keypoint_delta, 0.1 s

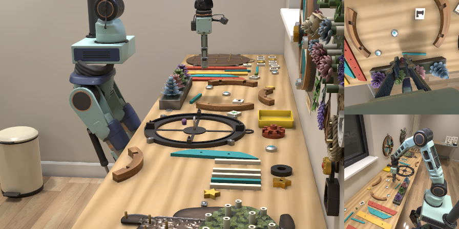R 119 426 2135, 1 100 0, -7 0 -100, 16. Base. Camera 1368, -1 29 96, 100 3 0

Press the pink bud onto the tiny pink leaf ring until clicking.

R450492480501500494500500508
